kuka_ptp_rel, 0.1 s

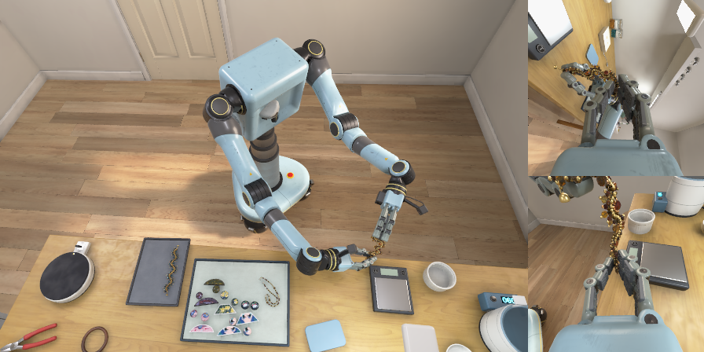R joints 65 10 48 68 -75 113, 775 -161 837, 46 80 -38, 87 -50 -1, 7. L joints 73 -17 45 -126 61 30, 762 -137 946, 40 -89 -23, 10 -21 97, 7. Torso joints 249. Camera 849 -600 1840, -46 32 -83, 63 77 -6

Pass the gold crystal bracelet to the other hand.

R: PTP_REL {A1 -0.85, A2 1.23, A3 2.84, A4 0.71, A5 -1.26, A6 1.72}
R: GRIP(0.0)
L: PTP_REL {A1 0.03, A2 0.03, A3 -0.09, A4 0.07, A5 -0.02, A6 -0.05}
L: GRIP(0.0)
